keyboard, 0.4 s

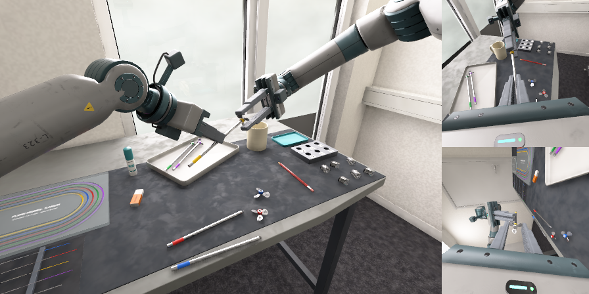R 56 208 562, -64 22 -74, 32 95 0, 35. L -15 220 481, 54 61 59, 75 -3 -66, 7. Camera 409, -1 46 89, 100 3 0

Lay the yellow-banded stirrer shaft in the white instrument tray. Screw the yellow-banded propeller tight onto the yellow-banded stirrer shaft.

R> d1 z18 L> x7
